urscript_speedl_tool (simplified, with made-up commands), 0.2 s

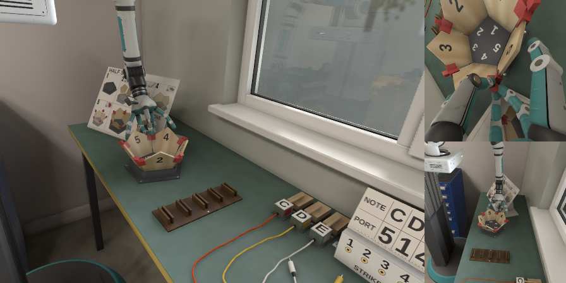R -218 395 958, 33 84 -43, -27 52 81, 5, tips 0 -12 146, 89 -29 145, 4 9 144, -4 9 145, -89 -29 145. Base. Camera 486, 3 40 92, 100 -7 0

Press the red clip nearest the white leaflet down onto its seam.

speedl(in_tool([-0.004, -0.003, 0.002, 0.03, -0.02, -0.03]), a=5)
rq_move(237)
set_thumb([0.000, 0.000, 0.000])
set_index([0.000, 0.000, 0.000])
set_middle([0.000, 0.000, 0.000])
set_ring([0.000, 0.000, 0.000])
set_little([0.000, 0.000, 0.000])
set_base([0.000, 0.000, 0.00])
